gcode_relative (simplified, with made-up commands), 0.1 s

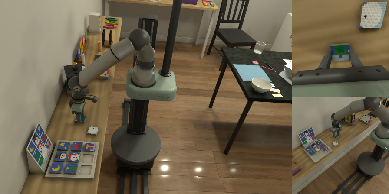R 393 -337 860, 0 0 -100, 100 -7 0, 47. Base. Camera 1343 -91 1799, -78 7 -63, 1 100 10

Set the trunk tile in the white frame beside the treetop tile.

G91 G1 X3.0 Y1.0 Z8.9 A0.0 B0.0 C1.7 S34.5
